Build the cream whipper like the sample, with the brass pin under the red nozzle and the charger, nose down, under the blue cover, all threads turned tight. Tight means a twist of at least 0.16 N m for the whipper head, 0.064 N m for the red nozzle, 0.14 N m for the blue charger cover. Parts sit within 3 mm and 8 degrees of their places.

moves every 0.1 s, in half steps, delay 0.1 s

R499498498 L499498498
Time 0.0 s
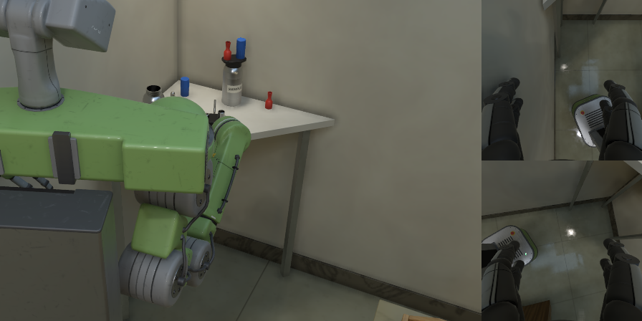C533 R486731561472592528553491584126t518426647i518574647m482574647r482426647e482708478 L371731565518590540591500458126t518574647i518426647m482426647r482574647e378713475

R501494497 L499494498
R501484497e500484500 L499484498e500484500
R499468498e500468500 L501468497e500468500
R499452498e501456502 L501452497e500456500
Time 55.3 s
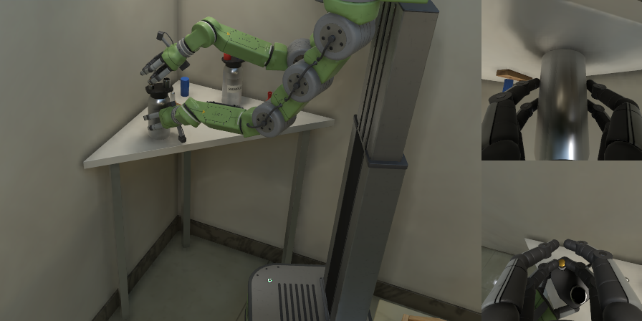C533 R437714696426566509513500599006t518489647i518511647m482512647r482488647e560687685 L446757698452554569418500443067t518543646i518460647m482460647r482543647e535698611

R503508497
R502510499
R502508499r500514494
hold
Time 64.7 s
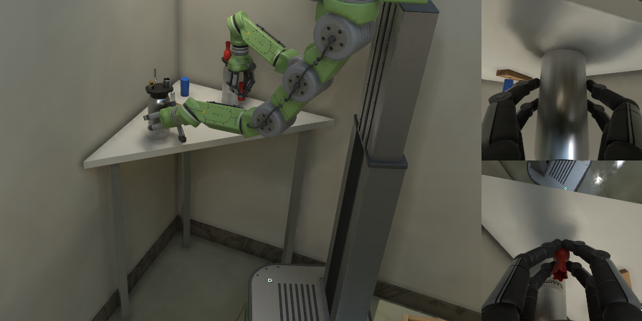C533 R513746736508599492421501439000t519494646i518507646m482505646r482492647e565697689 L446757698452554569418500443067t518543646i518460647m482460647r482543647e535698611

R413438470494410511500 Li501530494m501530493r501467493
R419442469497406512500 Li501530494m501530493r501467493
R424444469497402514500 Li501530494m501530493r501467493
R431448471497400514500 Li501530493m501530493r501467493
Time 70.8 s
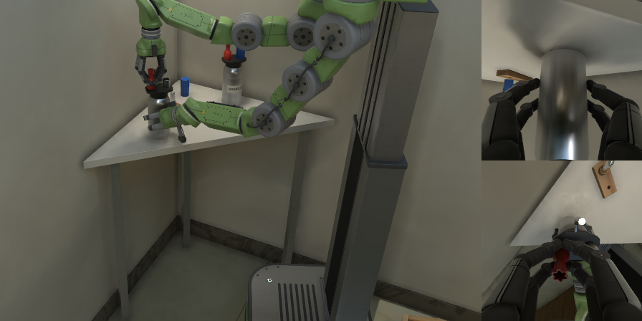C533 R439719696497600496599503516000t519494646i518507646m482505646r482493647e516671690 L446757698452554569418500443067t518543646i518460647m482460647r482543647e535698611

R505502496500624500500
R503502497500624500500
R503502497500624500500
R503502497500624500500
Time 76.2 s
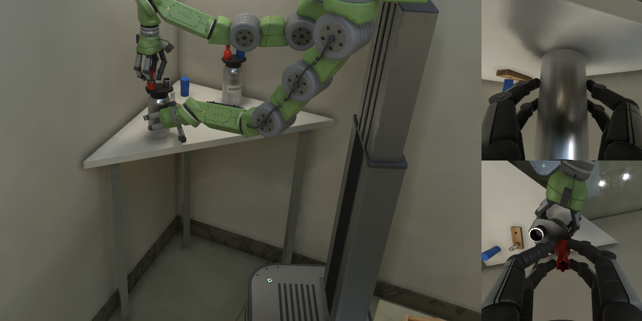C533 R439715696500600500465500406015t519484647i518516647m482516647r482484647e515669689 L446757698452554569418500443067t518543646i518460647m482460647r482543647e535698611

R504498498500376500500
R502496499500376500500
R502496499500376500500
R503498497500376500500e500472500
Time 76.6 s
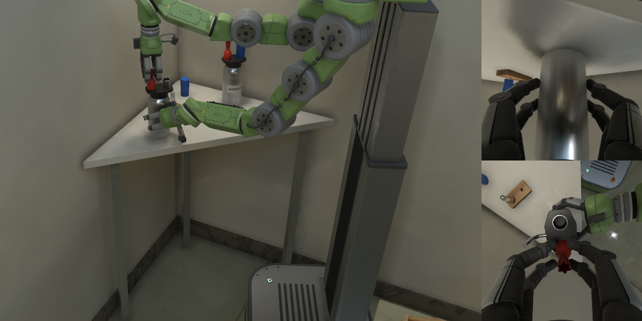C533 R439715696500600500540500408015t519484647i518516647m482516647r482484647e515666689 L446757698452554569418500443067t519543646i518460647m482461647r482543647e535698611

R503498497500376500500 Le498500501
R503498497500378500500
R504500498500378500500 Li499530493m499530493r499466492
R502496499500378500500 Li499530493m499530493r499467493
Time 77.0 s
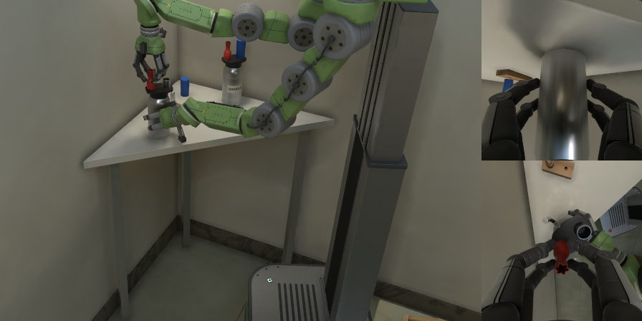C533 R439716696501600500596499472015t519484647i518516647m482516647r482484647e516662689 L446757698452554569418500443067t519543646i518460647m482461647r482543647e535698611

R504498498500376500500e498490501
R503496497500376500500
R503498497500376500500e497498499
R501498497500376500500e496502500
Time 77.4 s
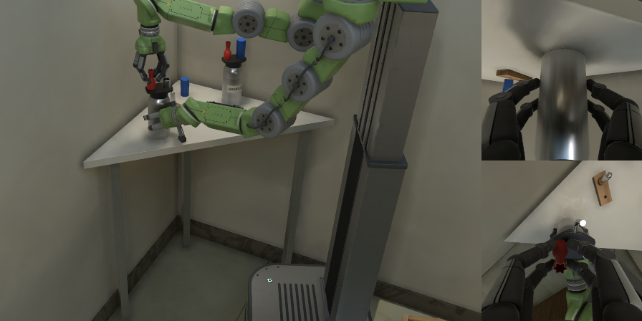C533 R439715696501600500583499556015t519484647i518516647m482516647r482484647e516659689 L446757698452554569418500443067t519543646i518460647m482461647r482543647e535698611

R504498498500376500500e496504502
R504498498500378500500e496498502
R504498498500378500500e496498502
R501498497498376501500e496496502
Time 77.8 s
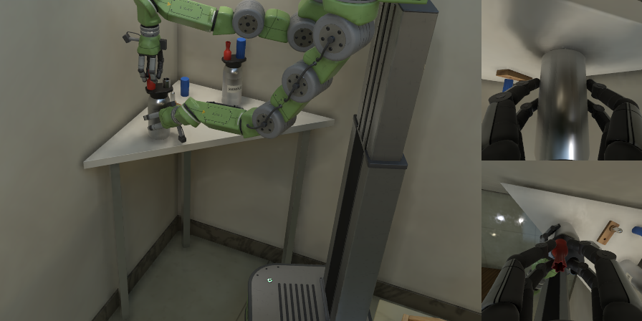C533 R439716696501600501510499600015t519484647i518516647m482516647r482484647e516659689 L446757698452554569418500443067t519543646i518460647m482461647r482543647e535699611

R501504497498394501500
R504512498500424500500
R504520498502446499500e497474499 Le498498501
R503516497500466500500e496466500
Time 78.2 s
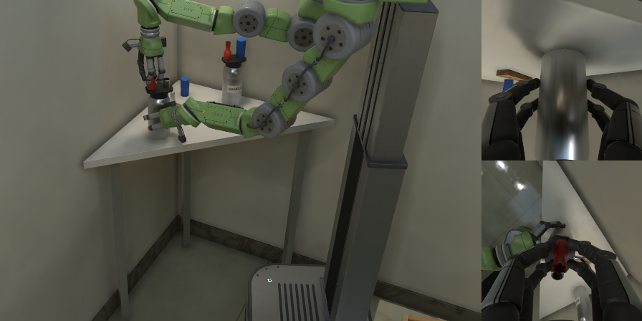C533 R439717696500600500446500584015t519484647i518516647m482516647r482484647e516658689 L446757698452554569418500443067t519543646i518460647m482461647r482543647e535698611

Re496478500
hold
hold
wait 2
R504498498
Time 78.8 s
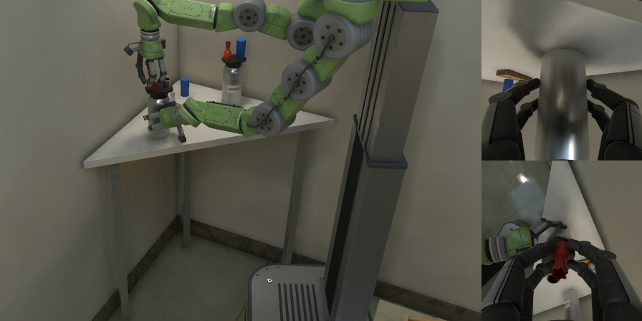C533 R439719696500600500437500578015t519484647i518516647m482516647r482484647e517654689 L446757698452554569418500443067t519543646i518460647m482461647r482543647e535698611

hold
R504496498
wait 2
Rt500502500i500498500m500499500r500502500
R501496497t500506500i500494500m500495500r500506500
hold
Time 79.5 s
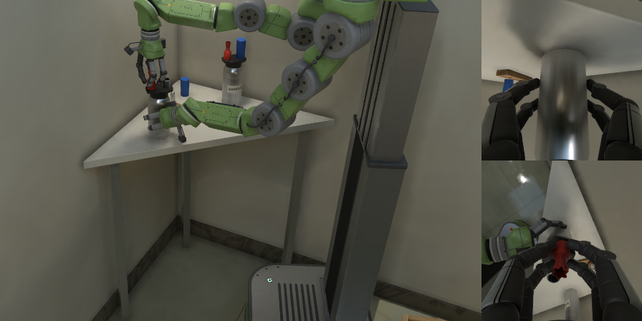C533 R440719696500600500437500578015t519485647i518515647m482516647r482484647e517654689 L446757698452554569418500443067t519543646i518460647m482461647r482543647e535698611

Rt500506499i500494499m500495500r500506499
Rt500500499i500494499m500495500r500506499
R504498498500508500500i500494500m500495500r500506500
R504496498500548500500i500494500m500495500r500505500
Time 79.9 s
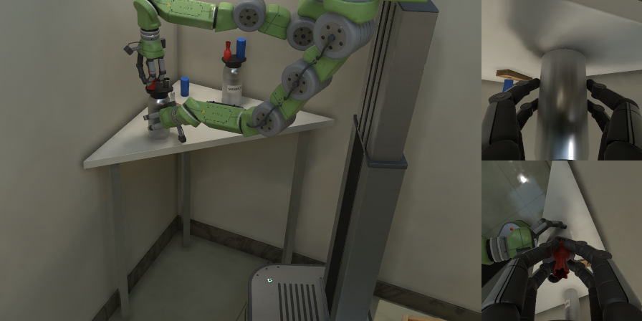C533 R439719696500600500437500578004t519490647i518510647m482510647r482491647e517654689 L446757698452554569418500443067t519543646i518460647m482460647r482543647e535698611

R504498498500590500500t500502499i500497498m500498499r500502499
R504498498502614499500t500506498i500494496m500494497r500506496
R504498498502620499500t500510497i500489494m500489495r500511494
R502498499501622502500t500509497m500490495
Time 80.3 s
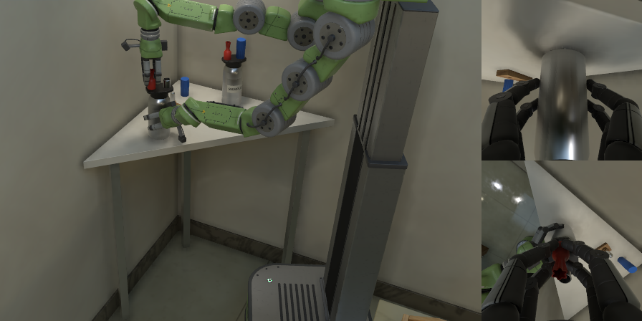C533 R439718696501600500485500599002t519489646i518507647m482507646r482493647e516657689 L446757698452554569418500443067t519543646i518460647m482460647r482543647e535698611

R502498499501622502500m500490495r500511495
R504496498500620500500t499507497i500490495m500490495r500511495
R504496498500620500500
R501496497503620501500
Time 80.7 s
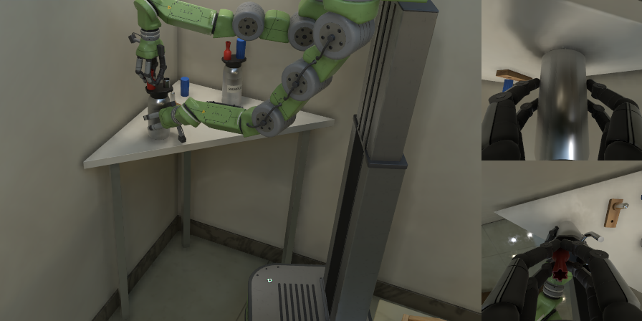C533 R440719696501600500573500568000t519493645i518505645m482506646r482494646e516663689 L446757698452554569418500443067t519543646i518460647m482460647r482543647e535698611

R501496497503622501500
R503496497500622500500
R504496498500620500500
R502496499500620500500
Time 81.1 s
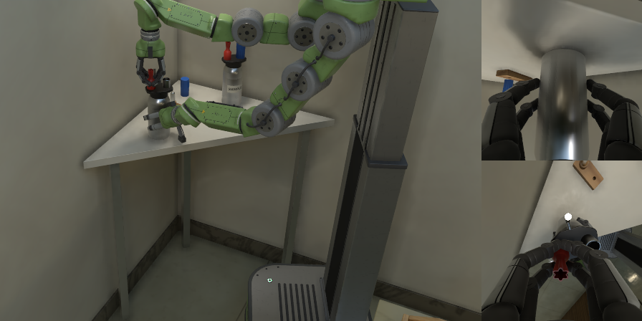C533 R439719696500600500600500499000t519494645i518504645m482506646r482494646e516666689 L446757698452554569418500443067t519543646i518460647m482460647r482543647e535698611

R502496499503620501500
R504496498503622501500
R504496498502622499500
R504496498500620500500
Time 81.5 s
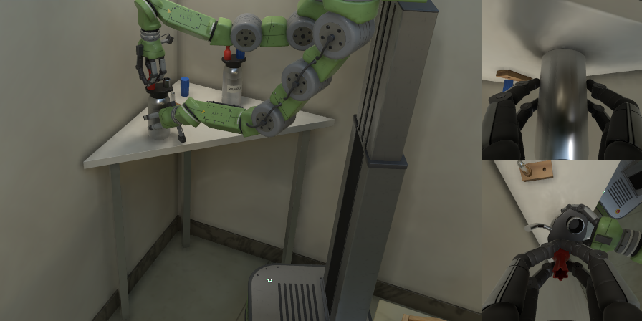C533 R439719696500600501556501417000t519494645i518504645m482506646r482494646e515672689 L446757698452554569418499443067t519543646i518460647m482460647r482543647e535698611

R504496498500620500500
R504496498500620500500
R504496498500620500500
R502496499500620500500
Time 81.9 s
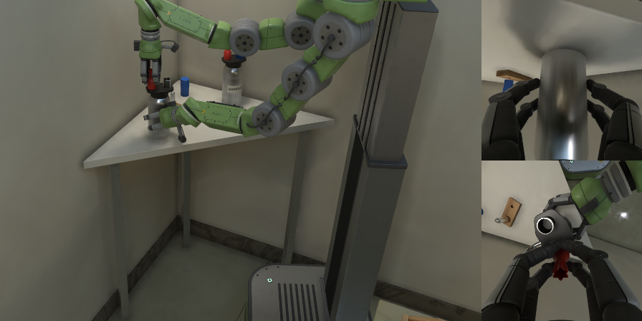C533 R439719696500600500485500401000t519494645i518504645m482506646r482494646e515674689 L446757698451554569418499443067t519543646i518460647m482460647r482543647e535698611

R504496498500622500500
R504496498500622500500
R504496498500620500500
R504496498500620500500
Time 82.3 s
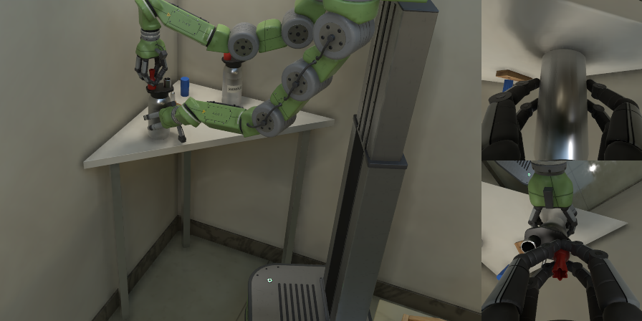C533 R439719696500600500410500456000t519494645i518504645m482506646r482494646e513679689 L446757698451554569418499443067t519543646i518460647m482460647r482543647e535698611

R504496498500620500500
R504496498500620500500
R504496498500618500500
R502496499500604500500
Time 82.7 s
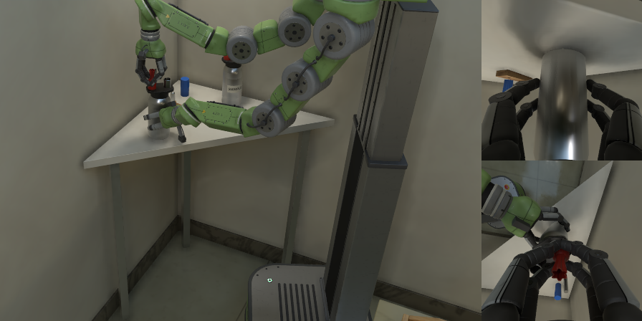C533 R439719696500600501404500529000t519494645i518504645m482506646r482494646e513681689 L446757698451554569418499443067t519543646i518460647m482460647r482543647e535698611

R502496499500588500500 Lt499482498i501530493m501530493r501466493
R504496498500572500500t500504498i500494497m500491496r500509496
R504496498500562500500t500503499i500496499m500493497r500507497
R504496498501554502500i500495498m500491496r500508496
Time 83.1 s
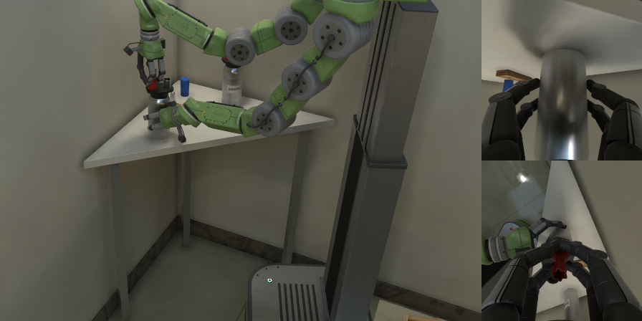C533 R439719696501600500442500581000t519494645i518502644m482507646r482495646e512682689 L446757698451554569418499443067t518543646i518460647m482460647r482543647e535698611

R504496498501542502500t499505498i500494498m500490496r500509496
R504496498500522500500t499506497i500494497m500489495r500510496 Li501530494m501530493r501467493
R504496498500508500500m500490496
Ri500495497
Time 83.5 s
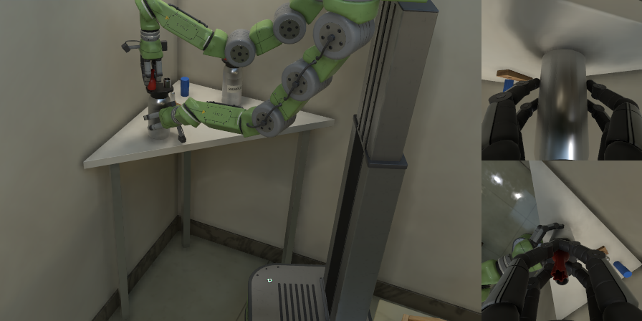C533 R439719696500600500468500595000t519493646i518500644m482505645r482498645e512683690 L446757698452554569418500443067t518543646i518460647m482460647r482543647e535698611

hold
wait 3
R504494498
hold
hold
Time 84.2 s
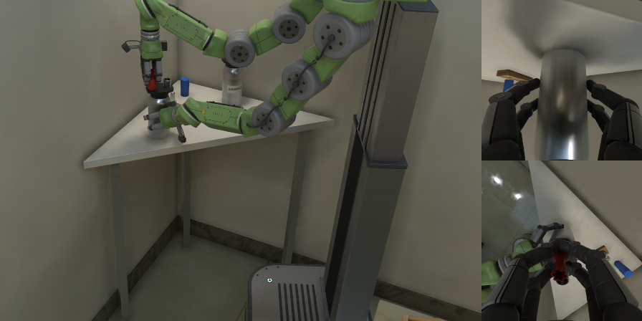C533 R439719696500600500468500595000t519493645i518500644m482505646r482499645e512684690 L446757698452554569418500443067t518543646i518460647m482460647r482543647e535698611

R503494497500494500500
R503494497500486500500t499503499i500500499m500495497r500502498
Rt499496501i500509502m500504500r500493501
R504494498500496500500t499491501i500514502m500510501r500487501
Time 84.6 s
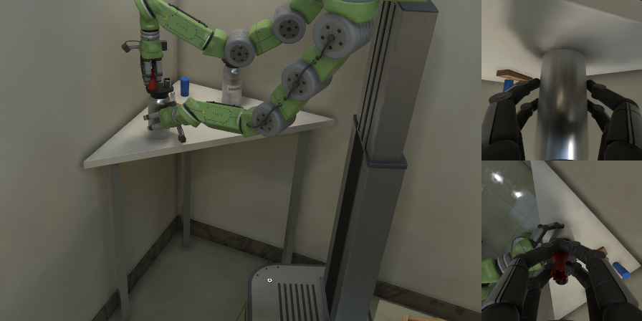C533 R439719696500600500464500593000t519494645i518500644m482505645r482498645e512683690 L446757698452553569418500443067t518543646i518460647m482460647r482543647e535698611

Rt499491501i500515503m500511501r500486502
Rt500493500i500516503m500510501r500484502
Rt500496500i500511502m500504500r500487502
Rt500499500i500503500m500501500r500494501
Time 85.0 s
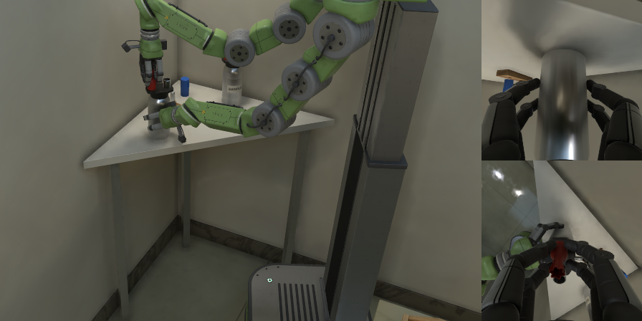C533 R439719696500600500462500592014t518484647i518514646m482515646r482486646e511683690 L446757698452553569418500443067t518543646i518460647m482460647r482543647e535698611

Rt500501500i500499500r500501500
Rt500502500r500503500
R504500498i500498500
Rr500502500
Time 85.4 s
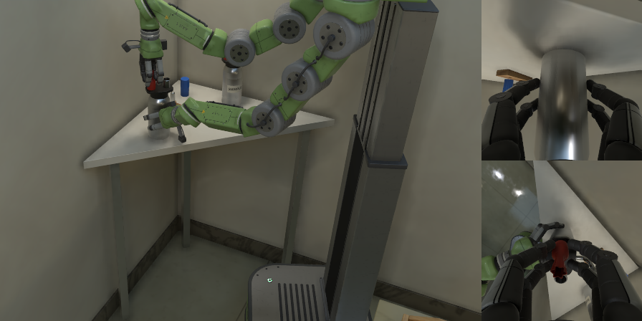C533 R439719696501600500462500592017t518484646i518517647m482516646r482482647e511683690 L446757698452554569418500443067t518543646i518460647m482460647r482543647e535698611

hold
hold
R503480497500488500500t500494500i500506500m500506500r500494500
R504460498501472502500t500493500i500507500m500507500r500493500
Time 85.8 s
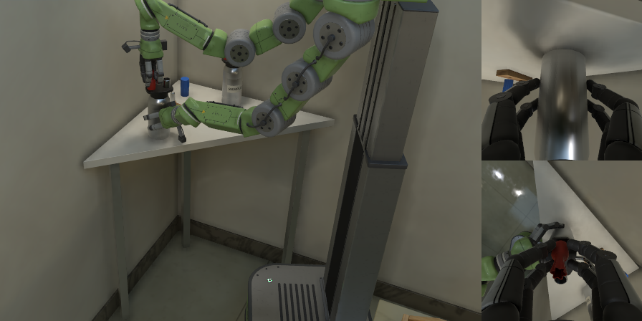C533 R439719696501600500462500593015t518484646i518516647m482516646r482484647e511683690 L446757698452554569418500443067t518543646i518460647m482460647r482543647e535698611

R508436499502452504500
R516422502505434507500
R525420507509418511500e538440497 Le498500501
R534428514513408516500e558450499 Le498502501
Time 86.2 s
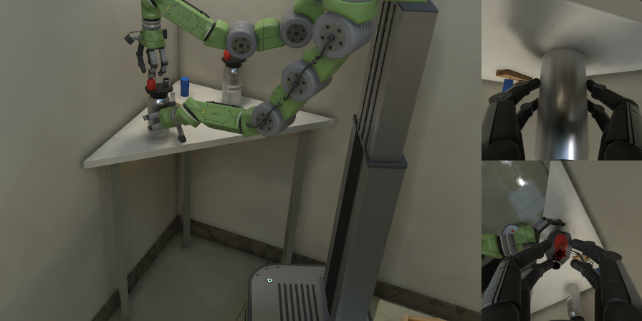C533 R440708697498600501435498576029t518477647i518522647m482523646r482478647e513675689 L446757698452554569418500443067t518543646i518460647m482460647r482543647e535698611

R535448522518400516500e561474500
R532470530524398511500e555494501 Le496496502
R526498537533398506500e546510500
R522518541537400500500e543520499
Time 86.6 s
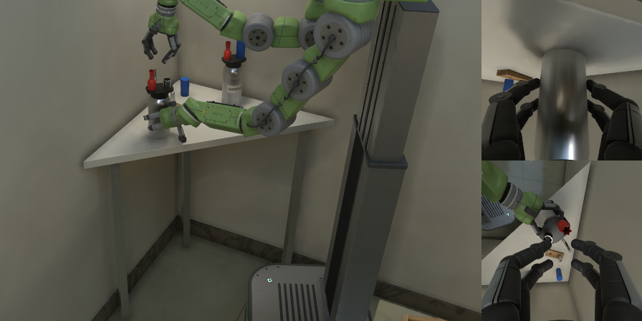C533 R447698701484599507403483516029t518477647i518523647m482523646r482477647e526669689 L446757698452553569418500443067t518543646i518460647m482461647r482543647e535697611

R519534544541402494500e541524500
R519544549543404488500
R519550550546408485500
R517554551546410480500
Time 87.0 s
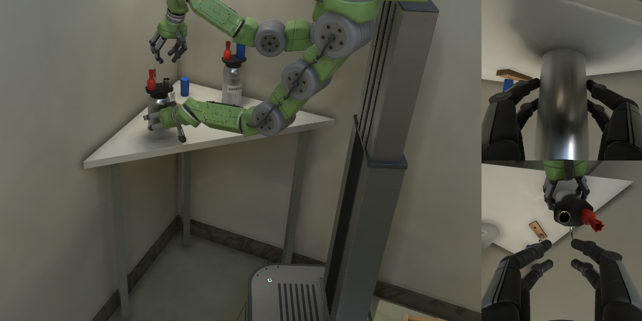C533 R451706713477595523421496438029t518477647i518523647m482523646r482477647e537675689 L446757698452554569418500443067t518543646i518460647m482460647r482543647e535697611

R517560551548410475500
R516562552547412472500
R515564550548414469500
R514562548549416466500
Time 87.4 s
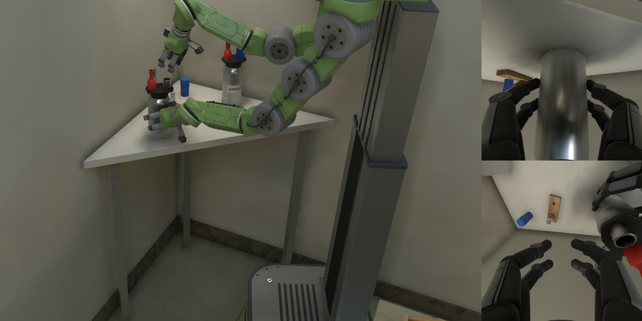C533 R454718725475589538475532408029t518477647i518523647m482523646r482477647e545681689 L446757698452554569418500443067t518543646i518460647m482460647r482543647e535697611

R513562547551416461500
R512558545549416457500
R511556541550418455500
R511552537549418453500
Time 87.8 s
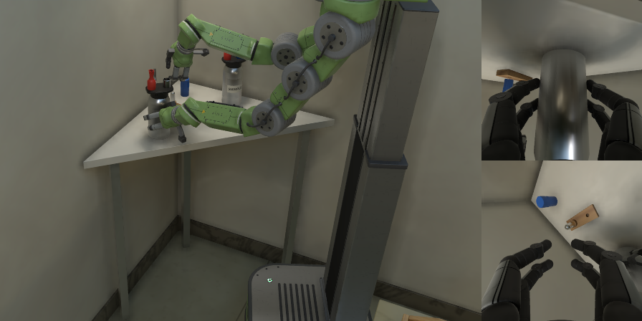C533 R455729734472582549533556424029t518477647i518523647m482523646r482477647e549684688 L446757698452554569418500443067t518543646i518460647m482460647r482543647e535697611

R509548531550420448500
R506540524549420447500
R503532512546420446500e508496499 Le500502500
R499524503546420444500
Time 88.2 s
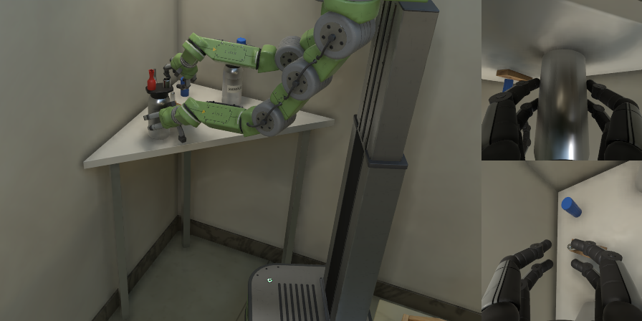C533 R456740741468573560587548487029t518477647i518523647m482523646r482477647e552686688 L446757698452554569418500443067t518543646i518460647m482460647r482543647e535697611

R496520500546422444500
R494522501543428447500
R492528508531450461500
R490528513517474480500
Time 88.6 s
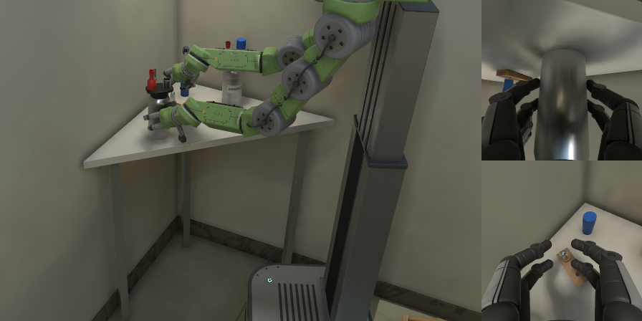C533 R455744742463568563591512540029t518477647i518523647m482523646r482477647e553685688 L446757698452554569418500443067t518543646i518460647m482460647r482543647e535698611

R493518509506490493500
hold
hold
hold
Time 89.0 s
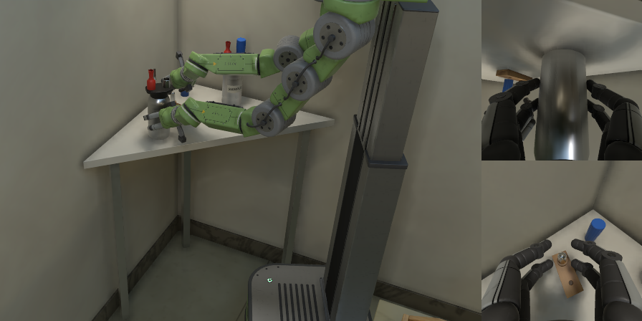C533 R453749744462567564586500551029t518477647i518523647m482523646r482477647e550686688 L446757698452554569418500443067t518543646i518460647m482460647r482543647e535698611

hold
hold
hold
R500498500
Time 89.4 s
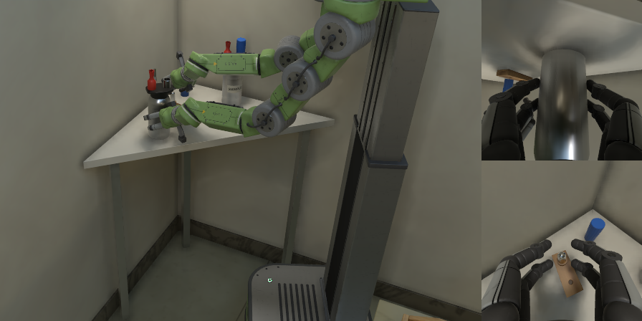C533 R454749744462567564586500551029t518477647i518523647m482523646r482477647e551686688 L446757698452554569418500443067t518543646i518460647m482460647r482543647e535698611

hold
hold
R503498497
hold
R502502499
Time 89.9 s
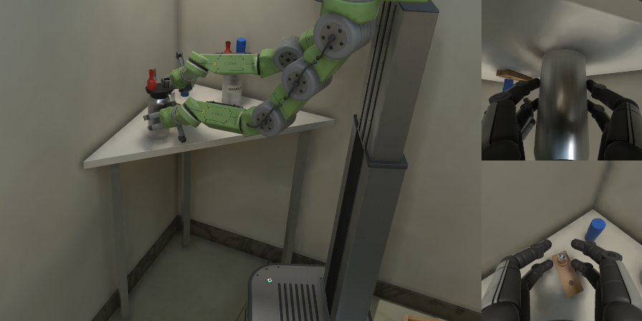C533 R453749744462567564586500551029t518477647i518523647m482523646r482477647e550686689 L446757698452554569418500443067t518543646i518460647m482460647r482543647e535698611

R500508504
R495516509
R493522514
R493522514
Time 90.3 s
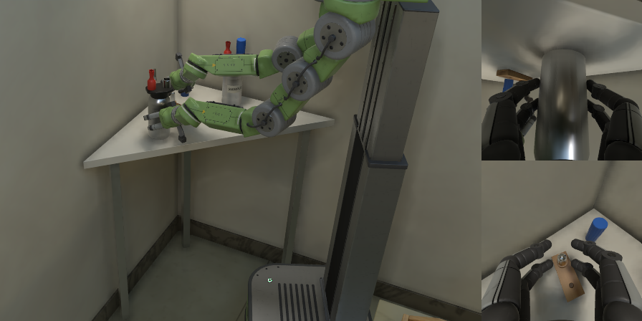C533 R452751746462567564586500551029t518477647i518523647m482523646r482477647e549687689 L446757698452554569418500443067t518543646i518460647m482460647r482543647e535698611

R494518511
R496512506
hold
hold
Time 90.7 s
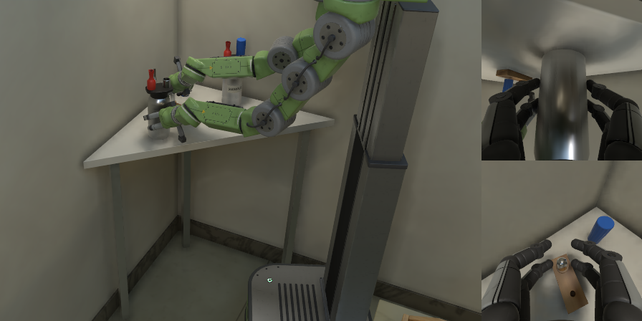C533 R451755748462567564586500551029t518477647i518523647m482523646r482477647e546688690 L446757698452554569418500443067t518543646i518460647m482460647r482543647e535698611

hold
Rt500505500i500495500m500495500r500505500
R502496499t500510500m500490500
Rt500505500i500495500r500505500
R502498499t500505500i500495500m500495500r500505500
